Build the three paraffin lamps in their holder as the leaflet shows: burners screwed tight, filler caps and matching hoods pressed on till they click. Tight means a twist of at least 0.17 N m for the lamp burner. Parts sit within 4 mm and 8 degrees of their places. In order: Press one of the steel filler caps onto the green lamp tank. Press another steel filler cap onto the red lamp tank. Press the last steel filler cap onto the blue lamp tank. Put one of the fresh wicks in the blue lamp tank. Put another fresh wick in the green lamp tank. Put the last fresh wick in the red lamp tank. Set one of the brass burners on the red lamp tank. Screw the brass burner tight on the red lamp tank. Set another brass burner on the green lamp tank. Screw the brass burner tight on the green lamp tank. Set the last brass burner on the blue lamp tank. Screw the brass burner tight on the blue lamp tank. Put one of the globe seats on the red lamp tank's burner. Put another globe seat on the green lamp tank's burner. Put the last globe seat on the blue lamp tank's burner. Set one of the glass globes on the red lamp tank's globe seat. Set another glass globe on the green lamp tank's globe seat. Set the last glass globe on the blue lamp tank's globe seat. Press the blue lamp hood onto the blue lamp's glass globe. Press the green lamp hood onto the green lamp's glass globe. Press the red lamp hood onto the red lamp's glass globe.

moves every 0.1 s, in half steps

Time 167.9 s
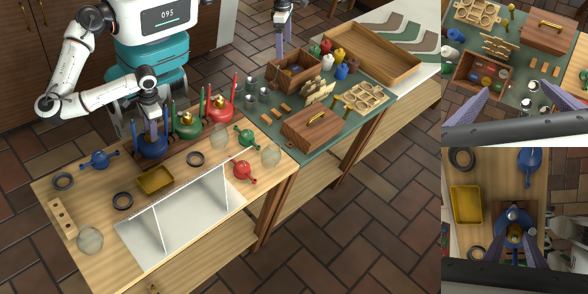C549 R458748471500600500452500587051e388701451 L586710568524597491464500407128e558668645

hold
hold
R500500500500498500500
R500500500500462500500
R500500500500418500500e496472487
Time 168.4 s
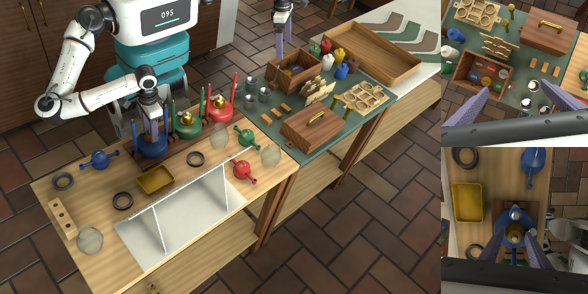C549 R458748471500600500441500581052e388701450 L586710568524597491464500407128e558668645

R500500500500396500500
R500500500500392500500
R500500500500392500500
R500500500500390500500
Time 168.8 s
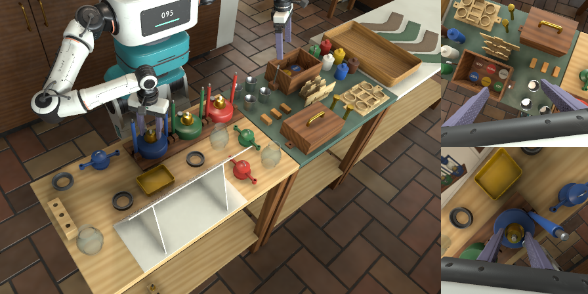C549 R458748471500600500401500513052e388696448 L586710568524597491464500407128e558668644

R500500500500390500500
R500500500500392500500e498480492
R500500500500392500500
R500500500500390500500
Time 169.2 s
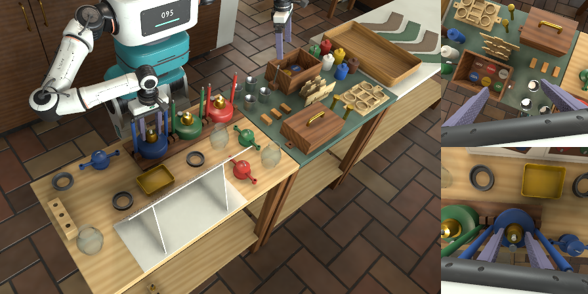C549 R458748471500600500424500435052e388692447 L586710568524597491464500407128e558668644

R500500500500390500500
R500498500502390499500
R500498500502390499500
R500500500500392500500
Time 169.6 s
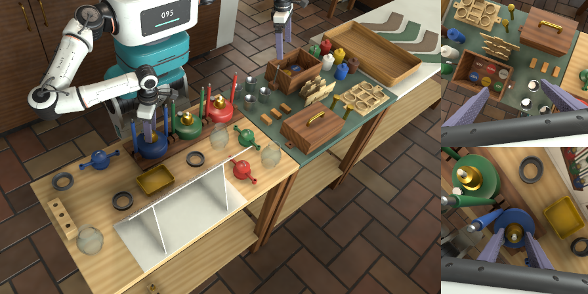C549 R458747471500600500499500400052e388690446 L586710568524597491464500407128e558668644

R500500500500392500500
R500500500500390500500
R500500500500390500500
R500500500500392500500
